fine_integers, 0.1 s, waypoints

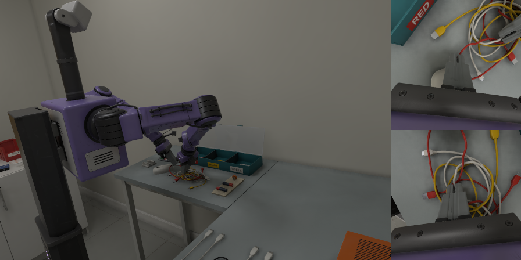R 469 -1 37, 3 44 -90, 100 -5 0, 2. L 491 111 48, 29 -37 -88, -77 -64 1, 1. Base. Camera -226 -1012 573, 59 76 -26, 76 -64 -12
46855,-143,3716,-20260,-19231,-4727,238,49074,11062,4802,25820,-12060,6421,117,0,0,0

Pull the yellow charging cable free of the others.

46928,-1155,4103,-20276,-19242,-4690,0,49275,11537,5001,27623,-9283,6533,12,7,0,2
